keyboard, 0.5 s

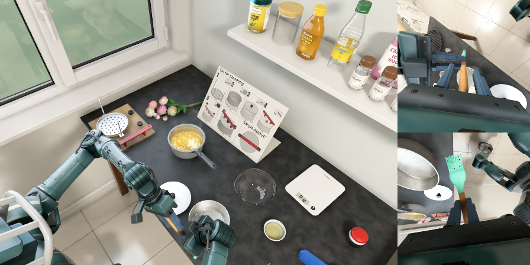R -39 891 353, -49 82 31, -54 -1 -84, 14. L -71 854 373, 47 83 -31, -69 56 45, 44. Base. Camera 1091, 1 75 67, 100 -1 0

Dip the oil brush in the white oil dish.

R> x14 L> x44
